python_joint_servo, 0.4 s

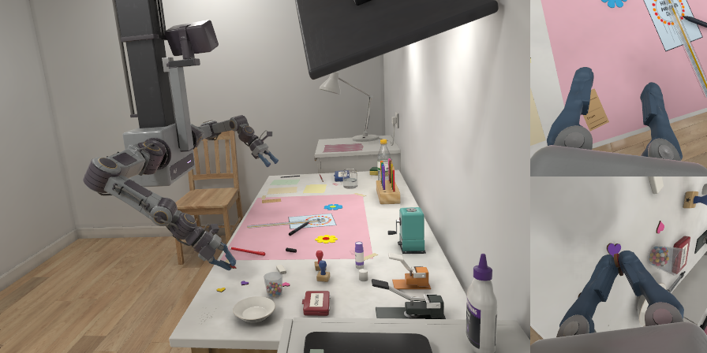R joints 58 100 87 109 11 5 -4, 362 -453 58, 69 8 -72, 71 10 70, 2. L joints 145 94 45 132 56 7 103, 383 298 196, 64 -29 -71, -42 -91 0, 50. Torso joints 424. Base. Camera 711 -1605 612, -18 95 -24, 98 16 -9
right.servo_j([1.007, 1.749, 1.515, 1.910, 0.185, 0.080, -0.076])
right.gripper.move(0.002)
left.servo_j([2.537, 1.640, 0.784, 2.299, 0.983, 0.118, 1.795])
left.gripper.move(0.050)
torso.move(0.424)
base.move(0.000, 0.000, 0.000)

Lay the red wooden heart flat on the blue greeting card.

right.servo_j([1.085, 1.528, 1.542, 2.067, 0.321, 0.382, 0.022])
right.gripper.move(0.000)
left.servo_j([2.537, 1.640, 0.784, 2.298, 0.982, 0.117, 1.793])
